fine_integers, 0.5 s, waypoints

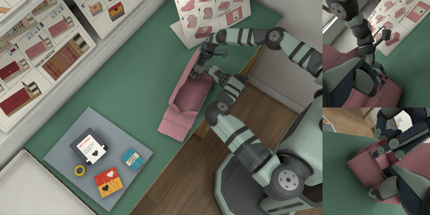R 597 -127 826, 18 3 -98, -18 98 0, 19, tips 12 23 104, 18 55 106, 4 55 105, -11 55 102. L 525 -136 882, 33 -12 -94, -91 23 -35, 0, tips 18 -37 68, 14 -42 105, 5 -37 62, -9 -34 56. Base. Camera 238 537 2119, 28 -29 -92, -78 -62 -4
59734,-12690,82564,-2725,29506,192,1891,1212,2349,10395,1789,5515,10573,359,5486,10480,-1080,5528,10178,52526,-13648,88166,-17768,23090,-4441,0,1805,-3687,6776,1413,-4198,10515,529,-3676,6247,-880,-3397,5560,0,0,0

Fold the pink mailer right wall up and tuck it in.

60335,-12764,82105,-2731,29547,200,1846,1185,2358,10391,1786,5504,10580,364,5485,10479,-1078,5566,10176,52667,-13264,85910,-17803,23248,-3897,0,1806,-3745,6803,1324,-4389,10541,548,-3597,6324,-882,-3397,5551,2,9,2
